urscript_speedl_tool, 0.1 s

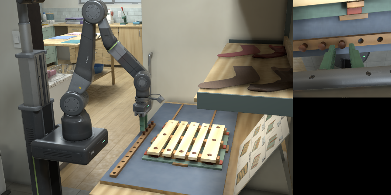R -23 618 1481, 0 100 0, -30 0 -95, 27. Base. Camera 685, -1 30 95, 100 2 0

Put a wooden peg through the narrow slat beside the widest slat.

speedl(in_tool([-0.002, 0.001, 0.031, 0.00, 0.00, 0.00]), a=5)
rq_move(192)
set_base([0.000, 0.000, 0.00])
